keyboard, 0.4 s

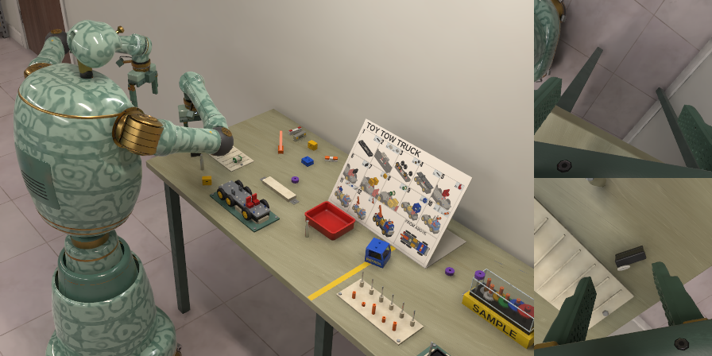R -256 1322 2101, 1 100 -2, -98 1 -18, 54. L -459 1259 2268, 0 100 0, 50 0 87, 110. Base. Camera 1410, 0 58 81, 100 0 0

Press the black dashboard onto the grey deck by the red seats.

R> a3 f16 w6 q3
